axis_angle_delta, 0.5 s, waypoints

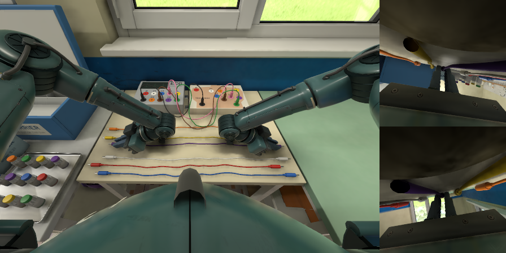R 385 -303 14, -1 -89 -46, 100 -1 0, 11. L 394 260 14, 1 89 -46, -100 1 0, 11. Base. Head 0 49. Camera 107 0 430, 66 0 -75, 0 -100 0

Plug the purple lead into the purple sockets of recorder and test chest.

right position: 5.0 2.0 7.0; rotation: 0.78 -0.46 -0.42 22.4; gripper: 0.0
left position: 4.0 -3.0 8.0; rotation: -0.78 -0.44 0.44 22.0; gripper: 0.0
base: 0.0 0.0 0.0
head: -0.1 -0.1
